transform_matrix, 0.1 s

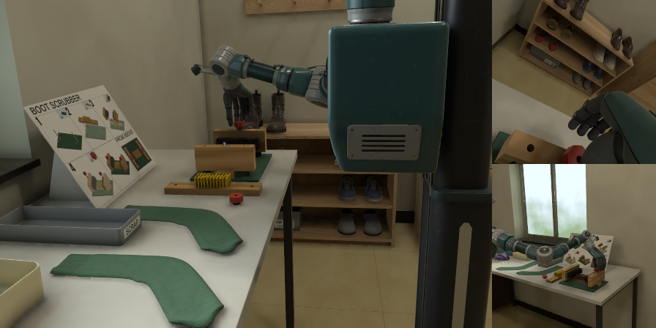R 454 -671 891, 2 0 -100, -14 -99 0, 45, tips 17 17 125, 21 77 126, 4 77 125, -12 78 121, -27 80 109. Base. Camera 73 806 1176, 22 -94 -27, -97 -22 -5
matrix: 0.991 -0.135 0.017 0.454 -0.135 -0.991 -0.004 -0.671 0.018 0.002 -1.000 0.891; gripper: 0.045; thumb: 0.017 0.017 0.125; index: 0.021 0.077 0.126; middle: 0.004 0.077 0.125; ring: -0.012 0.078 0.121; little: -0.027 0.080 0.109
base: 0.000 0.000 0.000

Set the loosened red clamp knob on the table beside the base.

matrix: 0.973 -0.230 0.008 0.438 -0.230 -0.973 -0.002 -0.661 0.008 0.000 -1.000 0.891; gripper: 0.035; thumb: 0.015 0.022 0.125; index: 0.021 0.072 0.126; middle: 0.004 0.073 0.125; ring: -0.012 0.073 0.121; little: -0.027 0.075 0.109
